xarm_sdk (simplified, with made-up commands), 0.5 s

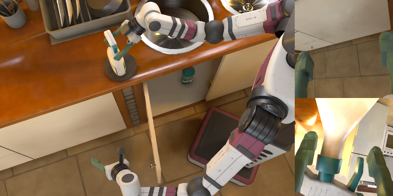R 660 86 1111, 50 66 -56, -80 60 0, 77. L 505 464 968, 70 -29 -66, -60 -73 -32, 100. Camera 235 545 2185, 18 -29 -94, -90 -44 -4
right.set_servo_cartesian([660.4, 86.2, 1110.7, -179.9, 55.9, -127.0])
right.set_gripper_position(653)
left.set_servo_cartesian([504.8, 464.3, 968.1, -154.3, -43.1, -57.7])
left.set_gripper_position(850)

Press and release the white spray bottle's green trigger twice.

right.set_servo_cartesian([665.6, 86.1, 1110.6, -175.4, 55.9, -123.7])
right.set_gripper_position(389)
left.set_servo_cartesian([504.7, 463.6, 968.6, -154.3, -43.1, -57.7])
